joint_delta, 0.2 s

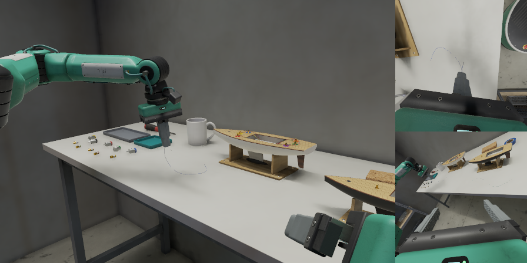R joints 44 21 -21 97 -88 87 -15, 608 -66 975, -2 90 -43, 89 -18 -42, 110. L joints 71 106 -73 122 -92 83 -46, 365 572 903, 9 8 -99, -88 -45 -11, 0. Torso joints 537. Camera 477 -300 1153, -2 97 -25, 100 1 -4

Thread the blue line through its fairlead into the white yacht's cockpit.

L516475560463493552611500
